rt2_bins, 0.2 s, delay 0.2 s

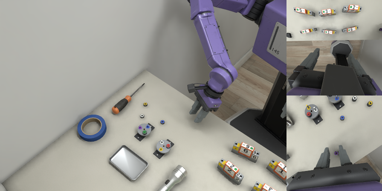R 526 -65 49, 41 -10 -91, -24 -97 0, 31. L 397 232 230, 0 0 -100, 0 -100 0, 94. Camera 1011 392 985, -31 -55 -78, -83 56 -6

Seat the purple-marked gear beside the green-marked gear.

0 128 128 127 128 128 128 171 128 128 128 128 128 128 0
